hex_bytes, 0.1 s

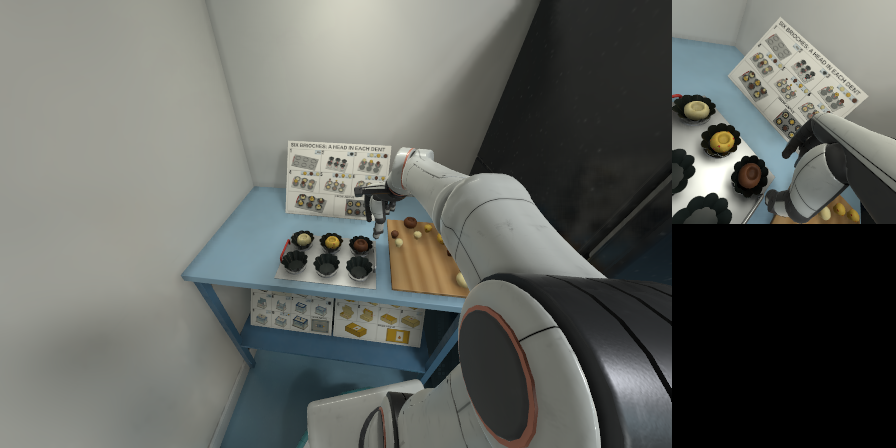R 122 469 573, -1 100 0, -15 0 99, 40, tips 22 24 176, 21 108 178, 9 62 105, -14 57 94, -30 55 84. Base. Head -10 39. Camera 1441, 0 63 78, 100 0 0

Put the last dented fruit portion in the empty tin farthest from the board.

6E78137FD8167FE8A8B52800800800800800800800800800800800800800800800800800800800800
